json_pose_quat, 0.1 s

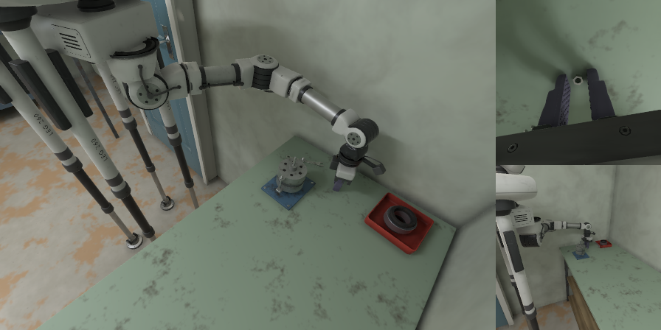R 819 155 12, 1 1 -100, 7 -100 -1, 21. Base. Camera 751 -406 624, -29 61 -74, 90 44 1
{"arm": {"position": [0.819, 0.155, 0.012], "rotation": [0.005, -0.999, -0.033, -0.005], "gripper": 0.021}, "base": [0.000, 0.000, 0.000]}

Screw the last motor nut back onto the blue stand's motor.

{"arm": {"position": [0.820, 0.155, 0.012], "rotation": [0.005, -0.999, -0.039, -0.005]}}
